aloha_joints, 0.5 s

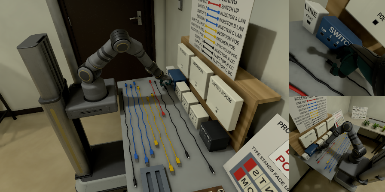R joints 27 45 41 115 -122 20 115, 521 109 773, 0 15 -99, 100 2 0, 8, tips 14 25 91, 15 55 92, 5 36 62. Torso joints 495. Base. Camera 232 -929 1455, 10 81 -58, 98 -17 -7
[0.465, 0.780, 0.719, 2.006, -2.132, 0.352, 2.007, 0.10, 0.014, 0.025, 0.091, 0.015, 0.055, 0.092, 0.005, 0.036, 0.062, 0.495, 0.000, 0.000, 0.000]

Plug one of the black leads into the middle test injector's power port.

[0.478, 0.838, 0.730, 1.994, -2.202, 0.385, 2.039, 0.10, 0.014, 0.024, 0.091, 0.015, 0.053, 0.092, 0.004, 0.037, 0.062, 0.495, 0.000, 0.000, 0.000]
